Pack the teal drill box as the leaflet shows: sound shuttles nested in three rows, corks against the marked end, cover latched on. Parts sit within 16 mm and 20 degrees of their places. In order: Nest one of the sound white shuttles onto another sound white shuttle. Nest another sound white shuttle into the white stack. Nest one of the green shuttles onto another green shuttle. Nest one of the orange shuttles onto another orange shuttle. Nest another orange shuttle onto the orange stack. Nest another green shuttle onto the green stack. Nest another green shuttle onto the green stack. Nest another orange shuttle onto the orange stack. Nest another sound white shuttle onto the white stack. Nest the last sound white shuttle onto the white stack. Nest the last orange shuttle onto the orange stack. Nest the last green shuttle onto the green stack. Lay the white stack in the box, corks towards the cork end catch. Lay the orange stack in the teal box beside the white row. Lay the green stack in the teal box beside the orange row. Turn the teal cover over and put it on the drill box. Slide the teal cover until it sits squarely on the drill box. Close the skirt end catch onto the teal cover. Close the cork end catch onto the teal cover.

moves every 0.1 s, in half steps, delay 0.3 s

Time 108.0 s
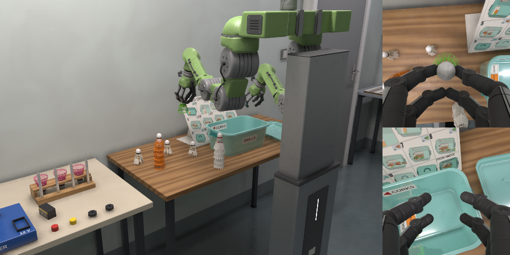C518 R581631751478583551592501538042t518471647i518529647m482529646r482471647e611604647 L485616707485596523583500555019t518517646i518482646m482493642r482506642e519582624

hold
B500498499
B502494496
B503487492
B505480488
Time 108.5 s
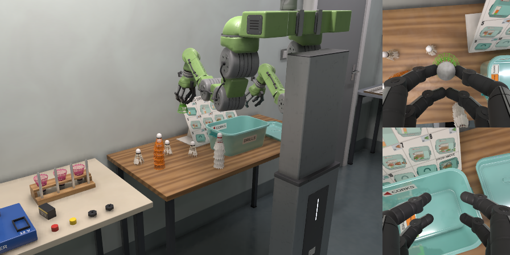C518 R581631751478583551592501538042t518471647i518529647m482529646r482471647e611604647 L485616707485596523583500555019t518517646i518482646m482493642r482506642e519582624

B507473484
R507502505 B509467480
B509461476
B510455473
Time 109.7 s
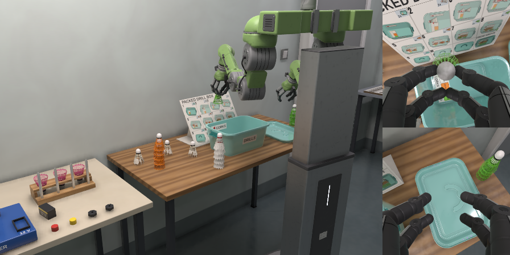C518 R642631784488583555598501520042t518471647i518529647m482529646r482471647e653604677 L540616759490596525592500538019t518517646i518482646m482493642r482506642e558582671

B514437462
B513440463
B514443464
B513446467
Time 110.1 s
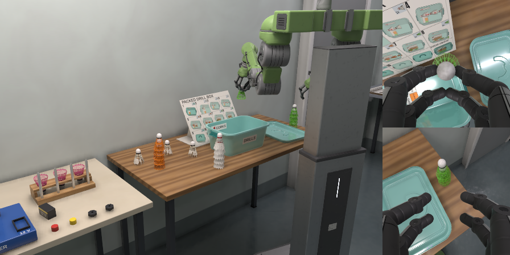C518 R683631798494583556600501509042t518471647i518529647m482529646r482471647e681604690 L578616785492596526596500528019t518517646i518482646m482493642r482506642e585582696

B512450470
B511454472
B510460475
B508466479
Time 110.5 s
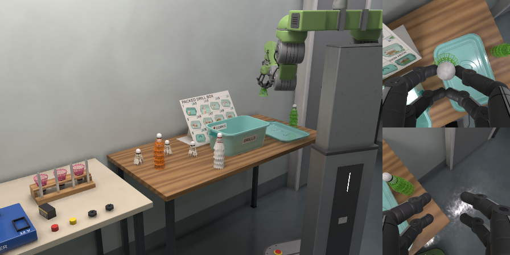C518 R721631807500583556600501498042t518471647i518529647m482529646r482471647e707604700 L615616805495596527598500517019t518517646i518482646m482493642r482506642e613582715

B506473483
B505479487
L495498494501500499500 B504485491
B502492495
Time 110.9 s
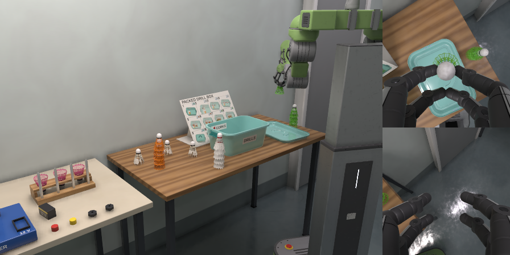C518 R748631811504583556600501491042t518471647i518529647m482529646r482471647e726604705 L643616817497596527599500510019t518517646i518482646m482493642r482506642e633582727

hold
hold
hold
hold
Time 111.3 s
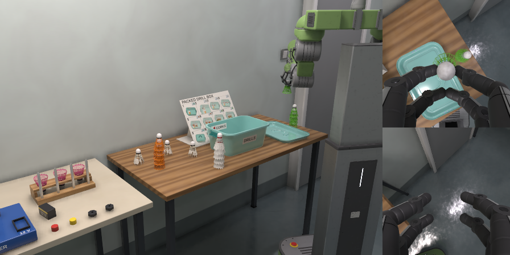C518 R759631812506583556599501488042t518471647i518529647m482529646r482471647e734604706 L654617820498596527600500507019t518517646i518482646m482493642r482506642e642583731

L501498499
hold
hold
hold
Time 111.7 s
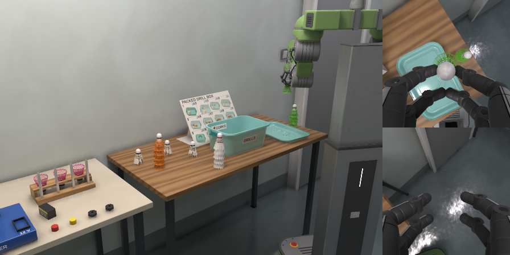C518 R758631811506583556599501488042t518471647i518529647m482529646r482471647e734604706 L653616820498596527600500507019t518517646i518482646m482493642r482506642e642582731

hold
R496498496500498500500 L499502496
R498506489497492503500 L505522493500496500500
R498514480493484507500 L513546491500494500500
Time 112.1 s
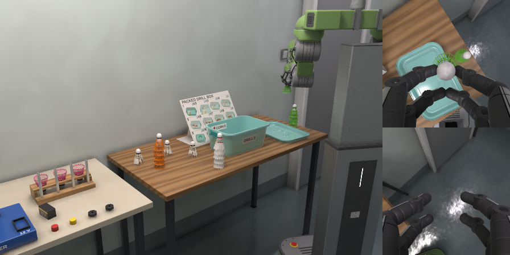C518 R759631812506583556599501488042t518471647i518529647m482529646r482471647e734604706 L654616820498596527600500507019t518517646i518482646m482493642r482506642e642582731

R499522472490476509500 L519562488500490500500
R499526466488470511500 L522566489501490499500
R496530463489468512500 L519560488503492500500t501490497i499516494
R495530461492466515500 L513546488501494501500
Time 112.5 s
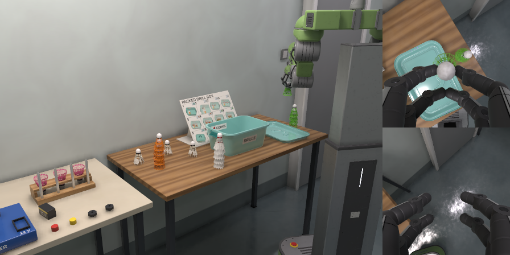C518 R758632810501584554600503494042t518471647i518529647m482529646r482471647e735604706 L655621820497596527600500510019t518517646i518482646m482493642r482506642e643585730

R495530459496466517500 L506524492500496500500
R497530460502466520500
R497532460506468522500 L497500497
R497534460511470522500 L497500497
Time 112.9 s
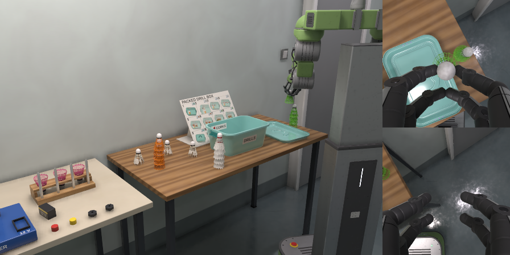C518 R757639802482587546598512516042t518471647i518529647m482529646r482471647e737603706 L659634818495596527599500516019t519517646i518482646m482493642r482506642e645592727

R497534460517474522500
R495534459521476521500
R495534459526478520500
R495534459529482520500
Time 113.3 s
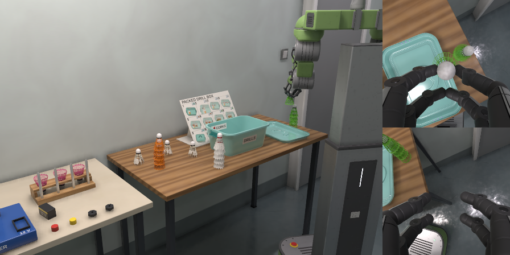C518 R756646794459581542589525539042t518471647i518529647m482529646r482471647e739605704 L659635818495596527599500516019t519517646i518482646m482493642r482506642e645592727

R495534459532488517500
R494534457535492515500
R492534458536494513500
R492534458538496512500
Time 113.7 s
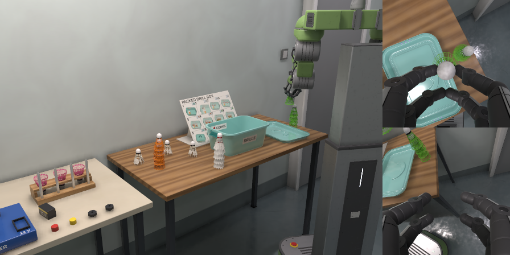C518 R755653786441565548577528557042t518471647i518529647m482529646r482471647e740609700 L659635818495596527599500516019t519517646i518482646m482493642r482506642e645592727

R492536458538502509500
R492536458537506505500
R494530463534508505500
R493526466530508503500
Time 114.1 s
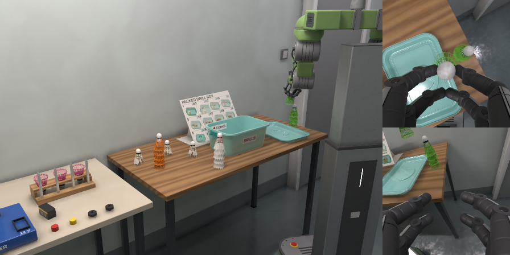C518 R754659778433544559572519567042t518471647i518529647m482529646r482471647e737614694 L659635818495596527599500516019t519517646i518482646m482493642r482506642e645592727

R494522473524506503500
R495518480520504501500
R498508489
hold
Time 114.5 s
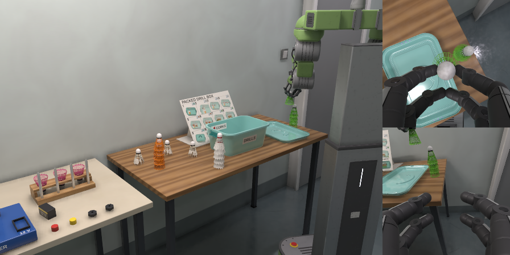C518 R753666771435526571575505566042t518471647i518529647m482529646r482471647e733618690 L659635818495596527599500516019t519517646i518482646m482493642r482506642e645592727

hold
hold
Lt499489496i501516495
Li501516495
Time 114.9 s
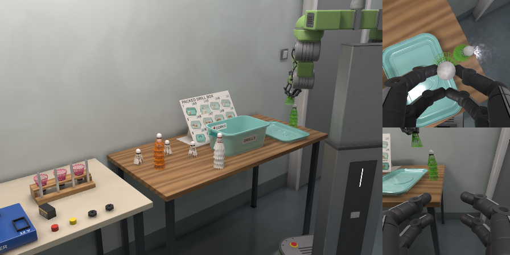C518 R752668769436519575576500565042t518471647i518529647m482529646r482471647e733619690 L659635818495596527599500516019t519517646i518482646m482493642r482506642e645592727

R497498497 Li501516495
Li501516494
Li501516494
Li501516494
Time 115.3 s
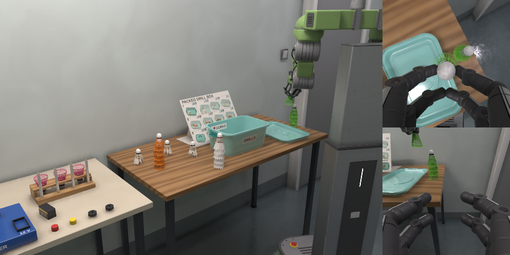C518 R752668769436519574576500565042t518471647i518529647m482529646r482471647e733619690 L659635818495596527599500516019t518517646i518482646m482493642r482506642e645592727

Li501516494
Li501516494
L508500506i501516494
L523502520i501516494
L538506536i501516494
L548512545i501516494
L546528542i501516494
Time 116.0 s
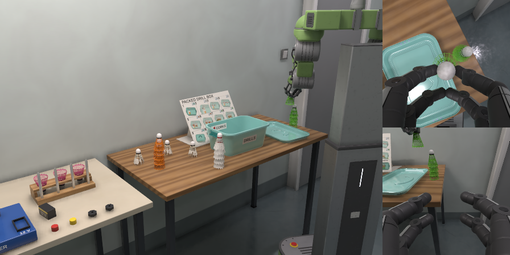C518 R752668769436519574576500565042t518471647i518529647m482529646r482471647e732619690 L660635819495596527599500516019t518517646i518482646m482493642r482506642e645592728

L531550529
R497498497 L515560514
L505558503
L500546497
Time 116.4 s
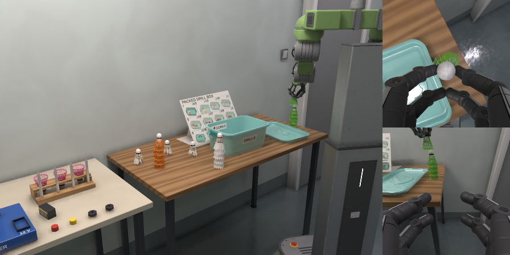C518 R752668769436519574576500565042t518471647i518529647m482529646r482471647e732619690 L670640828495596526599501517019t518517646i518482646m482493642r482506642e650585736

L497534497
L497520497t500495498i501508497m500502499r500498499
Lt500501500i500501500m500501500r500499500
Li500499500m500499500r500501500
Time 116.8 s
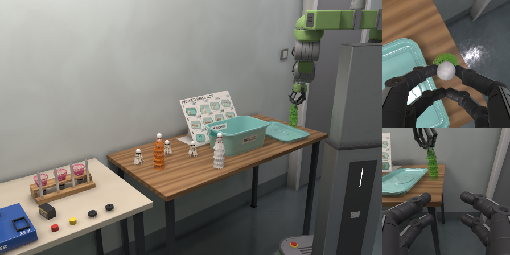C518 R752668769436519574576500565042t518471647i518529647m482529646r482471647e732619690 L671651829495596527599500517019t518517646i518482646m482493642r482506642e652586738

Lt500501500i500498500m500498500r500502500
Lt500501500i500498500m500497500r500503500
Lt500503500i500498500m500497500r500503500
Lt500508500i500492500m500487502r500514502
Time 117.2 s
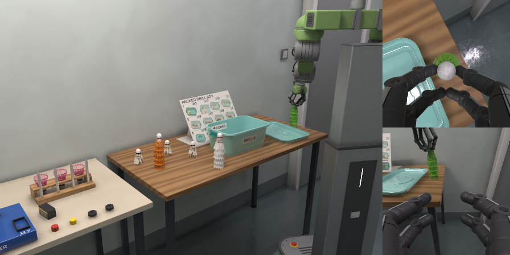C518 R752668769436519574576500565042t518471647i518529647m482529646r482471647e732619690 L671654829495596527599500516022t518519646i518480647m482492642r482507642e652586738

Lt500509500i500492500m500484503r500517503
Lm500485503r500515503
Lm500490502r500510502
hold
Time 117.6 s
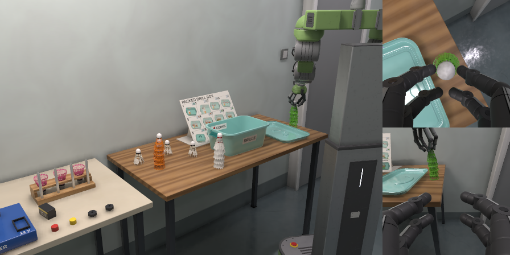C518 R752668769436519574576500565042t518471647i518529647m482529646r482471647e732619690 L671653829495596527599500516033t518524646i518475647m482485643r482515643e651587738

Lt501500500m500497501r500503501
R500494503496500498500 L499488496
R499484511487498498500 L499472493
R502474520477494499500 L491456487
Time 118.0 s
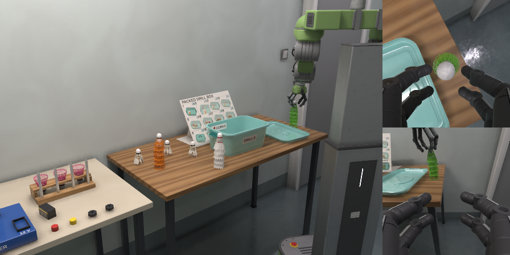C518 R752668769436519574576500565042t518471647i518529647m482529646r482471647e732619690 L671653829495596527599500516042t518529646i518471647m482472646r482528646e652586738

R503470527469494498500 L473450479503498500500
R505466533465494497500 L445458469504496502500
R504464534463494495500 L416474460507494502500
R502460536464498492500 L398486455507492502500
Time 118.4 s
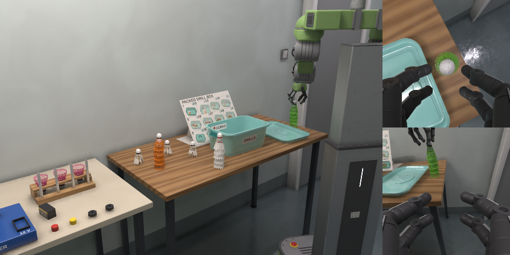C518 R752665772434528570574507567042t518471647i518529647m482529646r482471647e733618690 L670647828495596528599500516042t519529646i518471647m482471646r482529647e651587737

R502460536464502489500 L394490453507492502500
R502462536465506488500 L392488454507492505500
R504462537467508487500 L392490454507492505500
R504462537467512484500 L394490453507492505500
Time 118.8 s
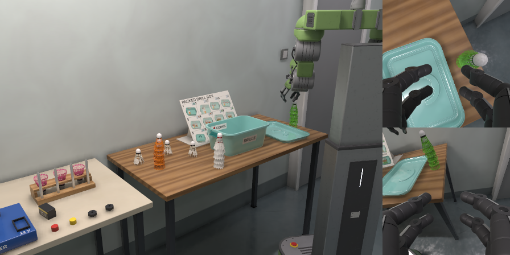C518 R753658779434548558573522565042t518471647i518529647m482529646r482471647e736614694 L653642820494594533598500521042t519529646i518471647m482471646r482529647e643596726

R502462536468514483500 L394490453508492503500
R501462534473518481500 L394488453508492503500
R501462534477522480500 L392488454507492502500
R501462534481526479500 L393488456505492503500
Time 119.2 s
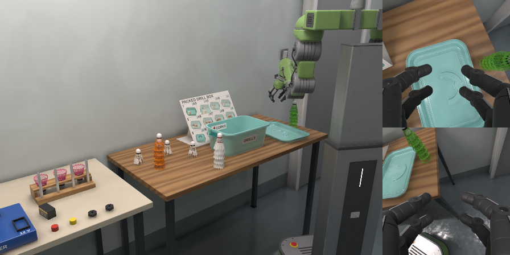C518 R755651787444568548580529553042t518471647i518529647m482529646r482471647e739609699 L631639811489592538597500526042t519529646i518471647m482471646r482529647e634603715

R501462534484528476500 L394490453507492505500
R501464534490530477500e491496514 L396490453508492503500e487506477
R501464534497532479500 L395490454508492503500e478508463
R501466534502534482500 L402488456508494503500e481508469
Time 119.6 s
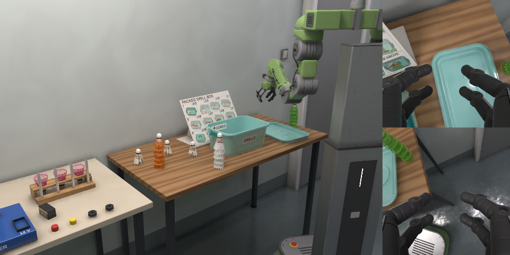C518 R756644795462582543591524534042t518471647i518529647m482529646r482471647e739604703 L609637802486589543595500531042t519529646i518471647m482471646r482529647e627608705

R502464533507534483500 L413490460508494503500e482508476
R503468530508532485500 L427492466505494503500
R501470528511528488500 L439492474504496502500
R500476524510524491500 L460494482503496503500
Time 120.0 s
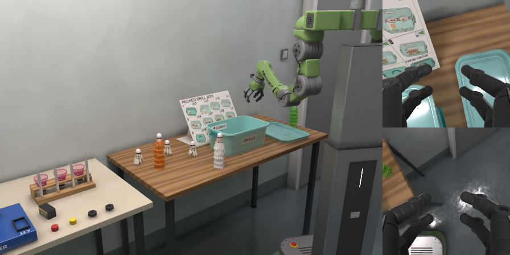C518 R757637803485587547599511511042t518471647i518529647m482529646r482471647e736603705 L588635793483586547594500535042t519529646i518471647m482471646r482529647e623610697

R502482517509520492500 L484498491501498501500
R501488510506512495500
R500494503503506497500
hold
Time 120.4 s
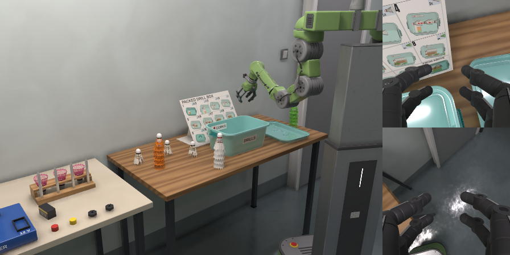C518 R757632809502584554600503492042t518471647i518529647m482529646r482471647e734604705 L576634789480585549593500538042t519529646i518471647m482471646r482529647e620611694

hold
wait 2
R501500499
R503500497
hold
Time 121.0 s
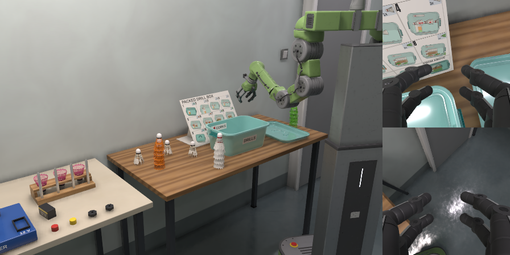C518 R757630810506583555599501487042t518471647i518529647m482529646r482471647e734604705 L577634789480585549593500538042t519529646i518471647m482471646r482529647e620611694

hold
hold
R473500497503496500500t500495500i500506499m500505500r500494500
R444500494504494502500t500489500i500511499m500511500r500489500
R420500491504492502500t500486500i500514500m500514500r500486500
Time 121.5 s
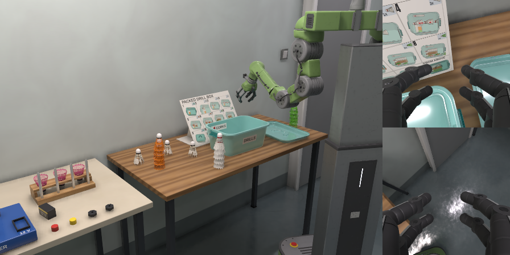C518 R758631810506583555599501488042t518471647i518529647m482529646r482471647e734604705 L577634789480585549593500538042t519529646i518471647m482471646r482529647e620611694

R406500490503490503500m500511500r500489500
R397502490504490504500i500506500
R393502491505490503500
R391502492505488503500
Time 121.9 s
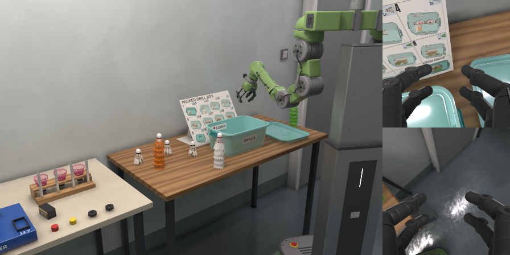C518 R748631809504582557600502491061t518461647i518538647m482538647r482462647e731605702 L577634789480585549593500538042t519529646i518471647m482471646r482529647e620611694

R391500492505488506500
R390502491505488506500
R392502490505488503500
R392502490505488503500
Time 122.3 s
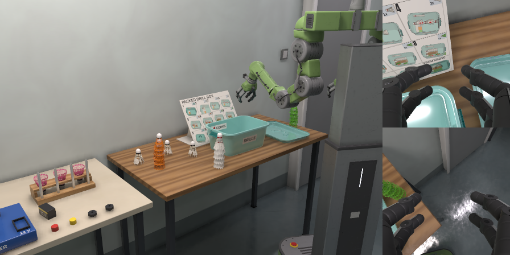C518 R725631808498580560600503498071t518456647i518544647m482544646r482456647e728606697 L576634789480585549593500538042t519529646i518471647m482471646r482529647e620611694

R392502490504488504500
R392502490504488504500
R393502491504488504500
R391502492505488506500
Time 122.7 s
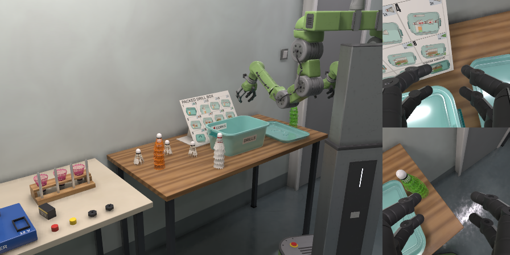C518 R702632806491578562600506507072t518456647i518544647m482544646r482456647e726606696 L576634789480585549593500538042t519529646i518471647m482471646r482529647e620611694

R391502492507488505500
R392502490505488503500
R392500490504488504500
R392500490505488506500
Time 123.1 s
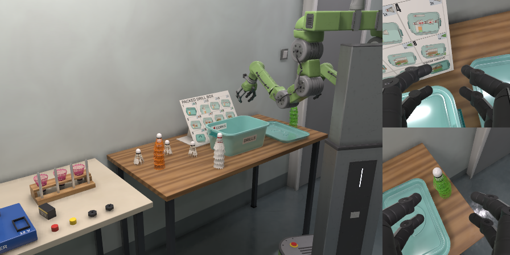C518 R679633805484576564599508515072t518456647i518544647m482544646r482456647e723607699 L576634789480585549593500538042t519529646i518471647m482471646r482529647e620611694

R393502491507488505500
R393502491505488503500
R394500490504488504500
R403500490504488504500
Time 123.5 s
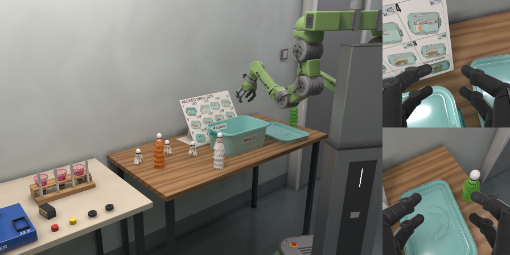C518 R655633803478573565597509523072t518456647i518544647m482544646r482456647e716606704 L576634789480585549593500538042t519529646i518471647m482471646r482529647e620611694

R415500492504490504500 L501498499
R434500495504492504500
R451500496503494503500
R476498497501496501500
